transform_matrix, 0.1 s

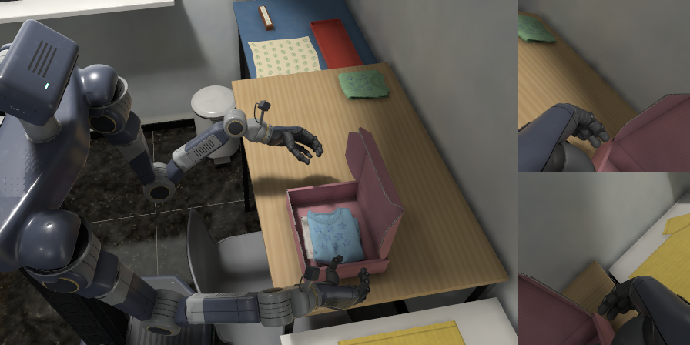R 665 -145 1022, 42 85 -32, 84 -49 -22, 46, tips 15 16 124, 21 76 125, 4 77 125, -12 96 122, -28 80 109. L 611 206 1025, 65 -69 -31, -66 -72 21, 46, tips 15 -16 124, 21 -76 125, 4 -77 125, -13 -98 122, -28 -80 109. Base. Camera 445 -641 1996, 1 63 -78, 100 -3 -1
right matrix: 0.345 0.840 0.418 0.665 0.172 -0.495 0.852 -0.145 0.923 -0.222 -0.315 1.022; gripper: 0.046; thumb: 0.015 0.016 0.124; index: 0.021 0.076 0.125; middle: 0.004 0.077 0.125; ring: -0.012 0.096 0.122; little: -0.028 0.080 0.109
left matrix: 0.369 -0.664 0.651 0.611 -0.074 -0.719 -0.691 0.206 0.927 0.206 -0.314 1.025; gripper: 0.046; thumb: 0.015 -0.016 0.124; index: 0.021 -0.076 0.125; middle: 0.004 -0.077 0.125; ring: -0.013 -0.098 0.122; little: -0.028 -0.080 0.109
base: 0.000 0.000 0.000

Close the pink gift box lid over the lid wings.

right matrix: 0.297 0.870 0.394 0.684 0.187 -0.458 0.869 -0.158 0.936 -0.185 -0.299 1.032; thumb: 0.015 0.017 0.124; index: 0.021 0.078 0.125; ring: -0.012 0.078 0.122; little: -0.028 0.081 0.109
left matrix: 0.327 -0.696 0.639 0.626 -0.101 -0.698 -0.709 0.220 0.940 0.167 -0.299 1.034; thumb: 0.015 -0.015 0.124; index: 0.021 -0.077 0.125; middle: 0.004 -0.077 0.126; ring: -0.013 -0.080 0.122
